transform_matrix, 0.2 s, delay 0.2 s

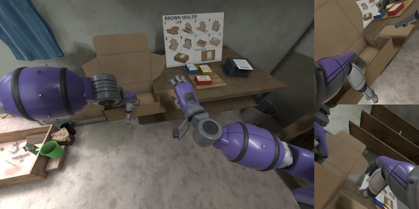R 537 -152 921, 85 9 -53, 52 6 85, 52, tips 15 13 124, 21 80 125, 4 81 125, -13 81 122. L 523 28 841, -5 2 -100, -94 33 6, 96, tips 15 9 124, 21 -102 126, 4 -103 126, -12 -103 122. Base. Camera 180 -16 1245, 66 -13 -74, -19 -98 0
right matrix: -0.103 0.524 0.845 0.537 0.995 0.056 0.087 -0.152 -0.001 0.850 -0.527 0.921; gripper: 0.052; thumb: 0.015 0.013 0.124; index: 0.021 0.080 0.125; middle: 0.004 0.081 0.125; ring: -0.013 0.081 0.122
left matrix: -0.333 -0.942 -0.052 0.523 -0.943 0.332 0.021 0.028 -0.002 0.056 -0.998 0.841; gripper: 0.096; thumb: 0.015 0.009 0.124; index: 0.021 -0.102 0.126; middle: 0.004 -0.103 0.126; ring: -0.012 -0.103 0.122
base: 0.000 0.000 0.000

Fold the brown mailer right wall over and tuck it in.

right matrix: 0.051 0.454 0.889 0.479 0.999 -0.016 -0.049 -0.193 -0.008 0.891 -0.454 0.854; gripper: 0.053; thumb: 0.015 0.012 0.124; ring: -0.013 0.082 0.122
left matrix: -0.332 -0.938 -0.098 0.522 -0.943 0.331 0.033 0.030 0.001 0.104 -0.995 0.829; index: 0.021 -0.104 0.125; middle: 0.003 -0.111 0.126; ring: -0.012 -0.104 0.122
